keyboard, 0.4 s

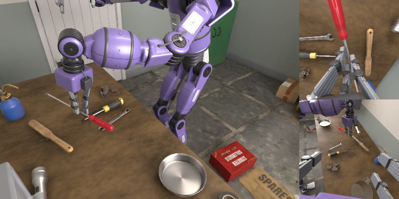R -313 211 938, 11 63 -76, -99 4 -11, 128. L -257 469 569, -13 99 2, -50 -5 -87, 5. Camera 612, 0 60 80, 100 0 0

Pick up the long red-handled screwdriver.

L> a6 r10 w38 i8 q19 l1 x5
